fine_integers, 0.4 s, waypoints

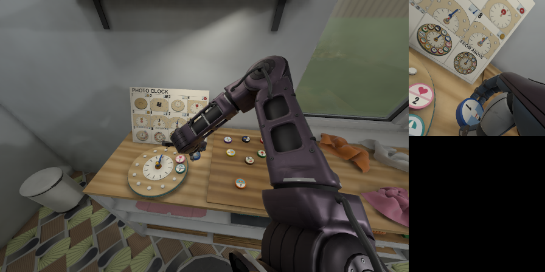R 479 -201 96, 0 0 -100, 65 -76 0, 39, tips 13 11 104, 21 63 105, 5 63 105, -8 35 47, -18 35 43. Base. Camera 124 -43 555, 64 -37 -67, -50 -87 0
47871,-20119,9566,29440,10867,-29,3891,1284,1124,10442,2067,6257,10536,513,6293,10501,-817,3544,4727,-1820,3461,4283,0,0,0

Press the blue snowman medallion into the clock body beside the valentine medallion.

51643,-17928,8931,23994,20248,-77,2442,1457,3338,10029,1906,5145,10327,513,5287,10203,-829,3471,4793,-1776,3418,4359,7,-27,7
